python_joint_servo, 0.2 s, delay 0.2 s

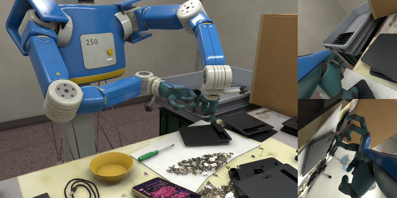R joints 51 23 -77 110 -33 -90 11, 563 25 857, 83 -53 -18, 56 82 14, 5, tips 18 32 107, 18 62 108, 6 43 74. L joints 96 24 -117 60 -59 98 7, 565 148 778, 1 10 -99, 79 -61 -6, 34, tips 15 -10 115, 15 -84 116, 6 -34 76. Torso joints 501. Base. Camera 1022 -606 1155, -67 66 -33, 70 71 0
right.servo_j([0.893, 0.397, -1.345, 1.925, -0.579, -1.571, 0.190])
right.gripper.move(0.005)
right.move_thumb(0.018, 0.032, 0.107)
right.move_index(0.018, 0.062, 0.108)
right.move_middle(0.006, 0.043, 0.074)
left.servo_j([1.668, 0.420, -2.042, 1.051, -1.024, 1.717, 0.120])
left.gripper.move(0.034)
left.move_thumb(0.015, -0.010, 0.115)
left.move_index(0.015, -0.084, 0.116)
left.move_middle(0.006, -0.034, 0.076)
torso.move(0.501)
base.move(0.000, 0.000, 0.000)

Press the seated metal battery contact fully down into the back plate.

right.move_index(0.018, 0.061, 0.108)
left.servo_j([1.667, 0.419, -2.042, 1.049, -1.024, 1.718, 0.120])
left.gripper.move(0.035)
left.move_thumb(0.015, -0.009, 0.114)
left.move_index(0.015, -0.084, 0.115)
left.move_middle(0.006, -0.035, 0.075)
